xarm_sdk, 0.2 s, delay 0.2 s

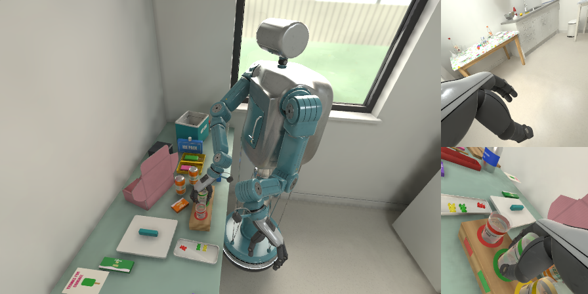R 377 180 73, 0 12 -99, 97 23 3, 31, tips 16 22 124, 21 68 125, 4 70 125. L 215 535 188, 22 28 -93, 83 -56 3, 64, tips 15 -7 124, 21 -87 125, 4 -86 125. Base. Camera 428 830 837, -15 -81 -57, -99 16 4
right.set_servo_cartesian([377.5, 180.2, 72.6, 178.4, -6.6, 103.7])
right.set_gripper_position(276)
right.move_thumb(16.4, 22.4, 123.9)
right.move_index(20.5, 67.6, 125.0)
right.move_middle(4.1, 69.6, 125.0)
left.set_servo_cartesian([215.0, 534.7, 188.1, 178.3, -21.1, 56.4])
left.set_gripper_position(570)
left.move_thumb(14.8, -7.0, 124.4)
left.move_index(21.1, -86.5, 125.4)
left.move_middle(3.7, -86.4, 125.3)
base.move(0.0, 0.0, 0.0)

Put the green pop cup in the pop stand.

right.set_servo_cartesian([378.2, 180.5, 69.2, 178.3, -4.4, 107.2])
right.set_gripper_position(144)
right.move_thumb(14.2, 32.2, 122.1)
right.move_index(20.6, 63.2, 124.4)
right.move_middle(4.9, 65.0, 124.3)
left.set_servo_cartesian([215.1, 534.6, 187.9, 178.4, -21.0, 56.4])
left.set_gripper_position(574)
left.move_thumb(15.0, -6.6, 124.4)
left.move_index(21.0, -86.7, 125.4)
left.move_middle(3.7, -86.6, 125.3)
base.move(0.0, -0.1, 0.0)
